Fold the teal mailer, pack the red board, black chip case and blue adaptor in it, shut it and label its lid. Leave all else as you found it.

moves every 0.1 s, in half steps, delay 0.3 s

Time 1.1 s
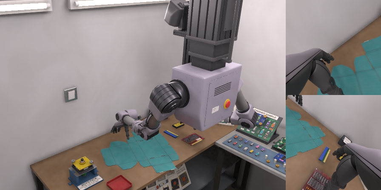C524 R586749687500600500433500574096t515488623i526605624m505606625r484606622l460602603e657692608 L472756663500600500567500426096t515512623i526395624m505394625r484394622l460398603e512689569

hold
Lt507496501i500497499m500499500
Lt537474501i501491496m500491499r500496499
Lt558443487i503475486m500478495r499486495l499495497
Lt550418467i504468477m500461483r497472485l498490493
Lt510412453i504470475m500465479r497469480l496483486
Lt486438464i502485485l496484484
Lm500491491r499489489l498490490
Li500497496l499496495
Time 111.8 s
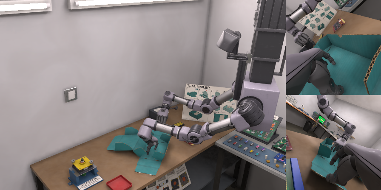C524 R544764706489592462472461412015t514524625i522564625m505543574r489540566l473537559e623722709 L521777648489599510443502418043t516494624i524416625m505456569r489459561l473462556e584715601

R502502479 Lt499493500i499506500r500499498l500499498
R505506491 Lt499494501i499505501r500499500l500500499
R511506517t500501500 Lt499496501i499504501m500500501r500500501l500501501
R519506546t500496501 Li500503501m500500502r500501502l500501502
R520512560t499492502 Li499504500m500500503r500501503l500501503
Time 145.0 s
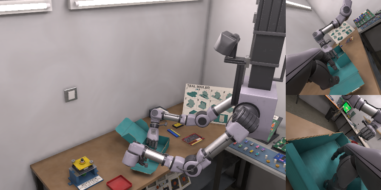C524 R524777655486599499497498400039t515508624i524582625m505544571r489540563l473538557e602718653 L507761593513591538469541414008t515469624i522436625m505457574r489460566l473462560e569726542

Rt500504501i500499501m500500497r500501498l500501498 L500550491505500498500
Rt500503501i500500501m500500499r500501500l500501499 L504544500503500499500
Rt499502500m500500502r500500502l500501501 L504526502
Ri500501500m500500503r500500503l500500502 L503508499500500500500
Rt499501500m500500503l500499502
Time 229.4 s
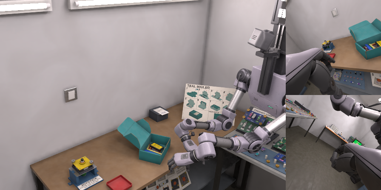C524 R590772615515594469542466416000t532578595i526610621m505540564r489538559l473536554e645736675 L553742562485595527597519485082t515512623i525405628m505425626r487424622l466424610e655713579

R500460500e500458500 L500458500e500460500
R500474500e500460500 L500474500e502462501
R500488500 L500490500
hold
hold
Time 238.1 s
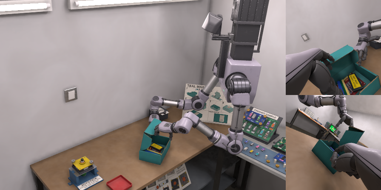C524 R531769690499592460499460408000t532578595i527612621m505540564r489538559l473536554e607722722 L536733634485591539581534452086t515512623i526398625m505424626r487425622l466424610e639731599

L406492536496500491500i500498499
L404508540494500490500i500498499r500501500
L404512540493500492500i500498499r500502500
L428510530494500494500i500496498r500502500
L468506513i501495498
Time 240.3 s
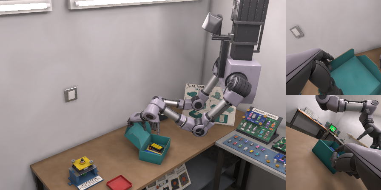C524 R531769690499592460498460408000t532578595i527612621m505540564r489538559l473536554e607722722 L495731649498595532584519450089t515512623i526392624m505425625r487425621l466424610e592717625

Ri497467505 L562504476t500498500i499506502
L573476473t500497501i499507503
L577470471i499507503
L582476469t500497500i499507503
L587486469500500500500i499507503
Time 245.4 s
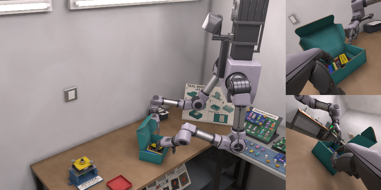C524 R531766689500592462499462408000t532578595i525600624m505540564r489538559l473536554e606722721 L545760630499595531585517450086t515504624i525403625m505403625r485403621l462406607e644731603

R498438499i502525497 L501464498
R500440500i502523497 L500490500
R503462499i501512497
R500486500i501506498
R500500500
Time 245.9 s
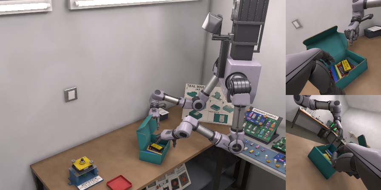C524 R530755690499594466499466406000t532578595i526601624m505540564r489538559l473536554e606722719 L545748630499595531585517450086t515504624i525403625m505403625r485403621l462406607e642731602

hold
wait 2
L499500502
R500502500 L497500501
hold
hold
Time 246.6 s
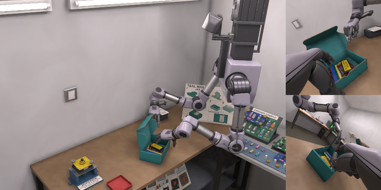C524 R530751690500594466499466406000t532578595i526610621m505540564r489538559l473536554e606721719 L544748630499595531585517450086t515504624i525403625m505403625r485403621l462406607e641731601

hold
R480482517 L484512471494502503500
R463468530500498500500 L467522439489502508500
R468474522 L458524426486502509500
L462524430486504509500
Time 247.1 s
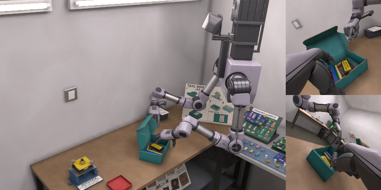C524 R530751690500594466499466406000t532578595i526610621m505540564r489538559l473536554e606721719 L544748629499595530585517450086t515504624i525403625m505403625r485403621l462406607e641731602

R504502502 L472530442489504508500
L477532454493502505500
L488536476496500503500
L498540492
L502534501
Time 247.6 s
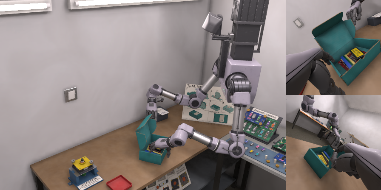C524 R525747694500594466500466406000t532578595i526610621m505540564r489538559l473536554e601718723 L534756611493598520582517445086t515504624i525403625m505403625r485403621l462406607e636727584

L502522501
L503514499
R499500497 L503514499498500499500
R498502492 L503514499
R493500483
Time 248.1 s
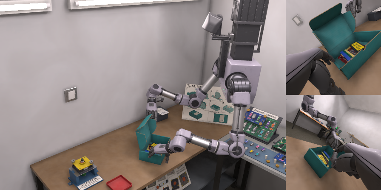C524 R525747694500594466500466406000t532578595i526610621m505540564r489538559l473536554e601718723 L533763609491598519581518445086t515504624i525402625m505403625r485403621l462406607e636727584

R491500475 L502512501i500503501
R489498474
R491498475 Li500504501
R492498477
R496500486 Li500504501
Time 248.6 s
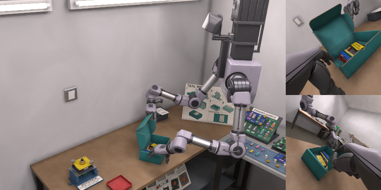C524 R524747690500594466500466406000t532578595i526610621m505540564r489538559l473536554e599717720 L533763609490597520581520445087t515504624i525401625m505403625r485403621l462406607e637726583

R499500497 Li500505501
R505500512
R507500524
R510500532 Li499505501
R513502534
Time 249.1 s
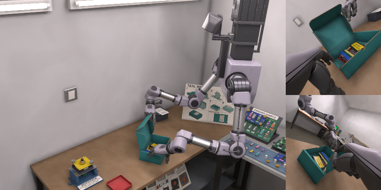C524 R522747686500594466500466406000t532578595i526610622m505540564r489538559l473536554e598716716 L533763609490597520581520445087t515504624i525401625m505403625r485403621l462406607e637726583

R522516527 Li499506501
R528532515
R530546500
R524548490
R514532491
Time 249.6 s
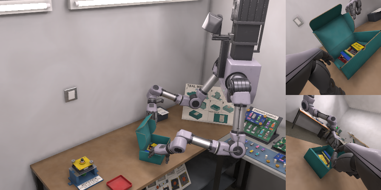C524 R527749694500594466500466406000t532578595i526610621m505540564r489538559l473536554e601719722 L533763609490597520581520445086t515504624i525402625m505403625r485403621l462406607e637726583

R505512498 Li499506501
hold
Li499507501
Li499507502
hold
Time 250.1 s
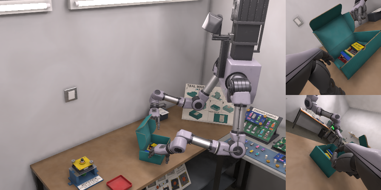C524 R531757692500594466500466406000t532578595i526610621m505540564r489538559l473536554e606722721 L533763609490597520581520445086t515504624i525402625m505403625r485403621l462406607e637726583

hold
R501498503
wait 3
R499512497 L503502499
R498526492 L503488499i499507500
R497530489 L502468501
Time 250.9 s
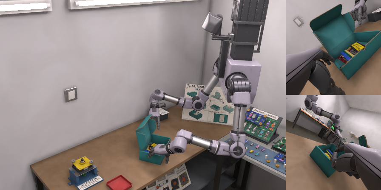C524 R531757692500594466500466406000t532578595i526610621m505540564r489538559l473536554e606722721 L533763609490597520581520445086t515504624i525403626m505403625r485403621l462406607e637726583

R496526491 L499450502i500500499
R497526494 L494424508i501495499
R499524497 L488406518i501494499
R503524499 L481402528
R504524502 L473404538501500498500i500498500
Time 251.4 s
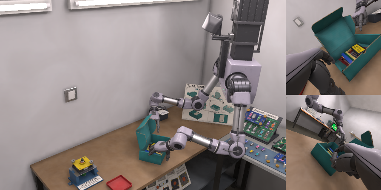C524 R530762691500594466500466406000t532578595i526610621m505540564r489538559l473536554e605721720 L533759609492598519581518445083t515504624i524410626m505403625r485403621l462406607e636726582

R504524500 L466408543504498497500
R505524498 L464410547506498494500
R508524498 L462414550506498494500
R508524498i499494502 L458422553506498494500
R509522496i499493503 L452434561506498494500
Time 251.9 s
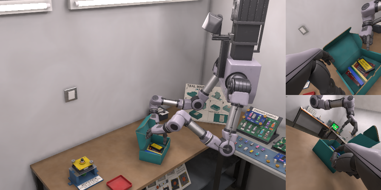C524 R530768690500594465500465406000t532578595i527615619m505540564r489538559l473536554e605721720 L527731618492598519582517446086t515504624i525403625m505403625r485403621l462406607e621726589

Ri499490505 L447448562506498494500
Ri499488506 L445484566506498494500
Ri499486506 L445524561505498496500
Ri498486506 L459564544505498496500
Ri498484507 L473584524505498496500
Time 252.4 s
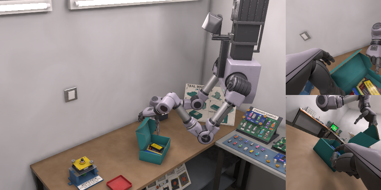C524 R530770691500593463500463407000t532578595i528620616m505540564r489538559l473536554e605721721 L514711634498597525584515448086t515504624i525403625m505403625r485403621l462406607e596721613

Ri498483507 L488564510
Ri498482507 L498526499502498501500
Ri498481507
Ri498480508
Ri498479508
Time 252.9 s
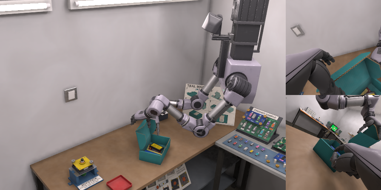C524 R530770690500593462500462407000t532578595i527619617m505540564r489538559l473536554e605721721 L504724645502596529585513450086t515503624i525403625m505403625r485403621l462406607e594719624

Ri498478508
Ri498477508 L504502497
Ri498476508 L505502496
Ri497475508
Ri497474508
Ri497473508 L503500499
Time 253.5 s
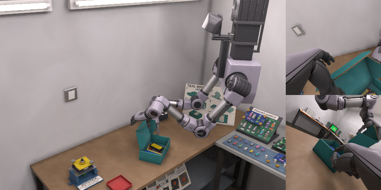C524 R530769690500592461500461408000t532578595i527616619m505540564r489538559l473536554e605721721 L504725645501596529586514450086t515504624i525403625m505403625r485403621l462406607e595719624

hold
Ri497473507 L505518498498500499500
Ri497473507 L508546498497500496500
Ri497472507 L522556493498500495500
Ri497471507 L539544487498500495500
Ri497470507 L553522481497500496500
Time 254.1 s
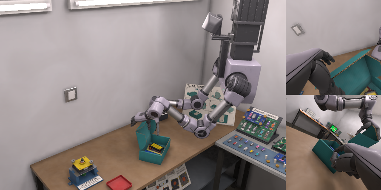C524 R530769690500592461500461408000t532578595i527614620m505540564r489538559l473536554e605721721 L505728644502596529586513450086t515504624i525403625m505403625r485403621l462406607e596719624

L565508476498500499500
Ri497469506 L570502474
L572506475l500498499
Ri497468506 L569512476
Ri497468506 L568520475
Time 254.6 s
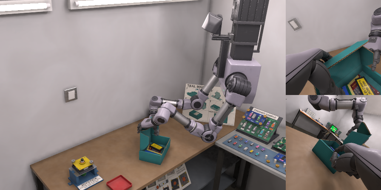C524 R530769690500592461500461408000t532578595i527614620m505540564r489538559l473536554e605721721 L517735640504596527586510450086t515504624i525403625m505403625r485403621l462406607e606725621

L564530477
Ri497468505 L560540480
Ri497467505 L558548481
L552554482
L536546487
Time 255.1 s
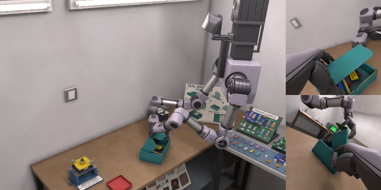C524 R530769689500592460500460408000t532578595i527612621m505540564r489538559l473536554e605721721 L533739634504596527586510450087t515503624i525402625m505402625r485403621l462406607e624730612

Ri497467505 L519522494m500502500r500500501
L505506498
Ri497468505
Lm500503501
hold
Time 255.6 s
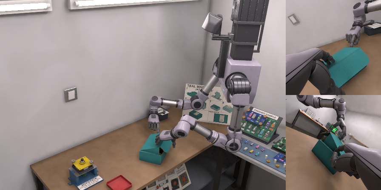C524 R530768689500592460500460408000t532578595i526610621m505540564r489538559l473536554e605721721 L544750630504596527586510450087t515504624i525403625m505401625r485402621l462406607e639731605

Ri497469506
L504502502
L504502505
Ri497470506
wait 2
L495512502504500505500
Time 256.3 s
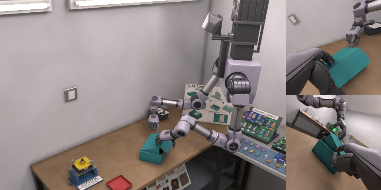C524 R530768689500592460500460408000t532578595i527611621m505540564r489538559l473536554e605721721 L544750630504596527586510450086t515504624i525403625m505403626r485403622l462406607e639731606

L486524504506500510500
L484530505507498513500
L484526509507498513500
L479518509503500504500m500500499
L474508511497500496500
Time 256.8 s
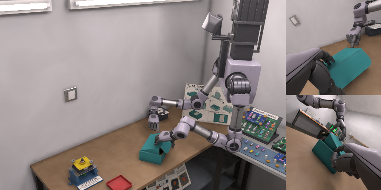C524 R530769689500592460500460408000t532578595i527611621m505540564r489538559l473536554e605721721 L542752631501596530586515450086t515504624i525403625m505404626r485403622l462406607e640731605

L468498513492500489500
L468492513490500481500
L468494513490500481500
L471500512491500484500m500500501
L479510509t499496501
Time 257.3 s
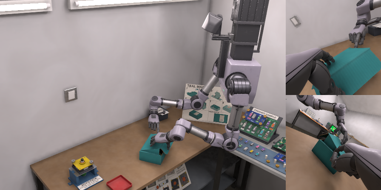C524 R530769689500592460500460408000t532578595i527611621m505540564r489538559l473536554e605721721 L535756634499595530586516451087t515505624i525403625m505403625r485403622l462406607e634731610

Ri497469506 L492518502500500500500
L514522496506500510500t499493502
L528522490508500515500r500500499
L538518488508500515500t499493501
L541514486509500514500t499497501i500501501m500502501r500502500l500499500
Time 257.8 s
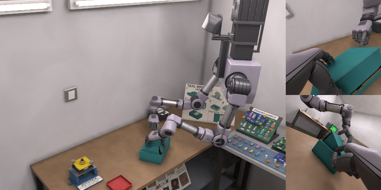C524 R530769689500592461500461408000t532578595i527612621m505540564r489538559l473536554e605721721 L528756636509596525587505450091t516508624i525403625m505402625r485402622l462406607e622730617

L546514486508500511500t500495501i500504501m500504501r500503501l500502501
L544514485506500506500i500506501
L541512488502500501500t501495500m500505500l500498499
L538512488498500495500t500496500
Ri497469506 L535520489496500491500t500496500i500502500m500504500
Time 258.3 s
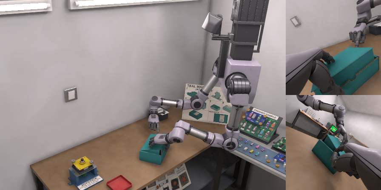C524 R530769689500592460500460408000t532578595i527611621m505540564r489538559l473536554e605721721 L535759634494594533585522452085t515500626i525404626m505397625r484399621l462406607e637732608

L530522491494500490500t500508499i500495499
L519514494m500502500
Lr500503500
Lt500503499r500504500
Lm500501500r500505501
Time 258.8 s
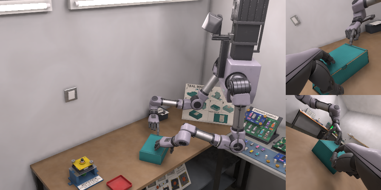C524 R530769689500592460500460408000t532578595i527611621m505540564r489538559l473536554e605721721 L544762631497595531585519451076t515495626i525408626m505402625r484400621l462406607e645731605

hold
hold
R505510503 L504496500r500505501
R502496505513500500500i497468506 L504486500
R500490504 L504470502
R498484504i498477503 L500454500r500498500
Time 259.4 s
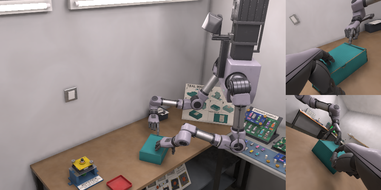C524 R530769689500592461500461408000t532578595i527611621m505540564r489538559l473536554e605721721 L544762630497595531585518451086t515503624i525403625m505403625r485401621l462406607e645731604

R499468502507500499500i500497500 L500442500
R498448499i502520497 L498442499
R500438500i502523496 L499462502
R502440501i502517496
R502464501i501509497
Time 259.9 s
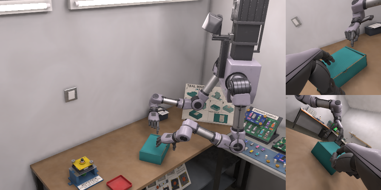C524 R530763690500594465500465406000t532577596i524585627m505540564r489538559l473536554e605721720 L545753630498595531586517451086t515503624i525403625m505403625r485404622l462406607e644731604

hold
hold
hold
R500500500
hold
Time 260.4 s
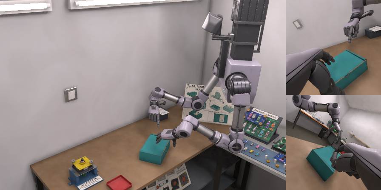C524 R530751690500594466500466406000t532578595i526610622m505540564r489538559l473536554e605721719 L545748631498595531586517451086t515503624i525403625m505403625r485403622l462406607e642731604

L498500499
R499502497 L496500498
hold
hold
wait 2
Lt500501500i500499500m500506499r500501500
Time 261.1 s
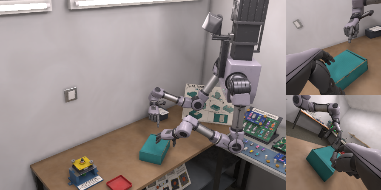C524 R530751690500594466500466406000t532578595i526610621m505540564r489538559l473536554e605721719 L544748630498595531586517451086t515503624i525403625m505403625r485403622l462406607e642731603

Lt500504500i500496500m500527492r502519497l501506502
Lt500507499i501494500m500547471r504544483l507534500
Lt500507499i500494500m500544455r504552458l511554480
Lt500505499r502535449l509546453
Lr500513463
Lm500502493r500501484l500502475
Li500498499m500500495l500500493
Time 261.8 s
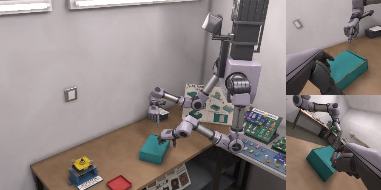C524 R530751690500594466500466406000t532578595i526610621m505540564r489538559l473536554e605721719 L544748630498595531586517451072t515510624i526396625m505450597r488448604l470442607e642731603

R498494504499500502500 L498500504502500501500t500498500i500501500l500499495
R485462515501500512500 L490502519510496512500t500495501i499504500r500500499
R474426527503502524500 L482502538519494524500t500492501i499506499
R474406527505504530500 L479504548523492528500t500491501i499506499
R479398518503504529500 L477506547523492530500t500490500
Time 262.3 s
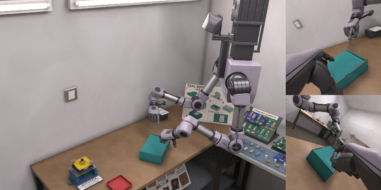C524 R529751690500594466501466406000t532578595i526610621m505540564r489538559l473536554e605721719 L544748630498595531586518451069t515512623i525400626m505457575r489460567l473464562e642731603

R483394511503504529500 L476506546523492530500t500489500i499505499
R486392509503502529500 L476504546524492531500t500489500i499508500
R490394506504502527500 L477504547524492531500t500489500i499510500
R490396506504504527500 L479506543521492529500t500489500i499511500
R488398505504504527500 L486504527513494518500t500489500i499511500
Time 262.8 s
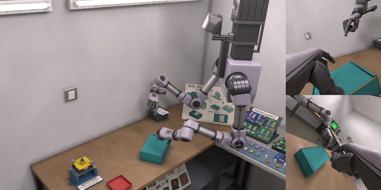C524 R523726696475592469506470405000t532578595i526610621m505540564r489538559l473536554e602719722 L537748643473583548580547464050t515498624i524409626m505456574r489460566l473463559e649731613

R488394505503502529500 Lt500491500i499510500
R489394503503502529500 Lt500493500i500505500
R491396504503504529500 Lt500499500i500504500
R492396502503504529500 Lt500498500
R492394502503502529500 Lt500496499i499507498m500500499r500500499
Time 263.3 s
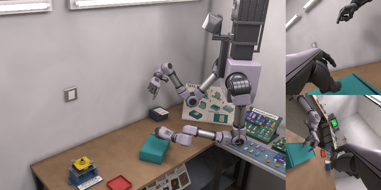C524 R519696698450583474511476404000t532578595i526610621m505540564r489538559l473536554e594714721 L532749652454568558570567477026t515481624i523426626m505456574r489460566l473463559e651731619

R490396502504502527500 Lt500499500i500501500m500500499r500499500
R490394502505504530500 Li500499500m500501500r500500501
R490396502505504530500 Lm500500501r500500501
R492396502503504529500
R492394502503502529500
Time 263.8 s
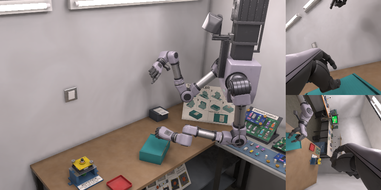C524 R516669699431569478513482403000t532578595i526610621m505540564r489538559l473536554e583704720 L532749652454568558570567477018t515477624i522432625m505456574r489460566l473463559e651731619

R491398500503502529500
R491396500503504529500
R493396501503504529500
R492398502505504530500
R491394500504504531500
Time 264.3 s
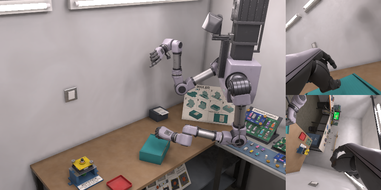C524 R512637700413546483514490402000t532578595i526610621m505540564r489538559l473536554e572688718 L532749652455568558570567477020t515478624i523430625m505456575r489460566l473463559e651731619

R492396498503504529500
R492394498503504529500
R491396500505504530500
R492396498504504531500
R496400495502502530500
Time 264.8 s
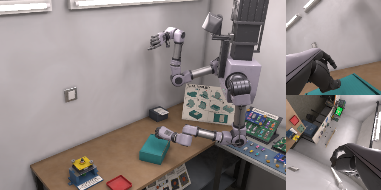C524 R510607700403522487512497401000t532578595i526610621m505540564r489538559l473536554e565671716 L532749652455568558570567477020t515478624i523430625m505456575r489460566l473463559e651731619

R497408494503502529500
R497444496502502517500
hold
hold
hold
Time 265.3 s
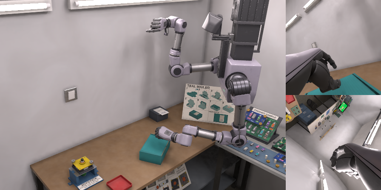C524 R508578699401495490510504401000t532578595i526610621m505540564r489538559l473536554e561654715 L532749652455568558570567477020t515478624i523430625m505456575r489460566l473463559e651731619

B499499499
B498493491
B496481477
B493467460
B490455446
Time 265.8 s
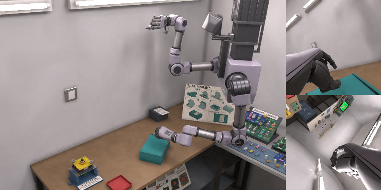C524 R508575699401493491509505401000t532578595i526610621m505540564r489538559l473536554e561652715 L532749652455568558570567476020t515478624i523430625m505456575r489460566l473463559e651731619

B488448437
B486444433
B486445433
B488450439
R499500497 B490457448
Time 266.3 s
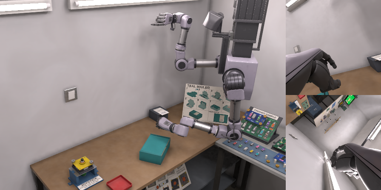C524 R521575740401493507493505400000t532578595i526610621m505540564r489538559l473536554e576653748 L538749690464568564566567465020t515478624i523430625m505456575r489460566l473463559e649731638

B493467461
B496481476
B498494491
hold
hold
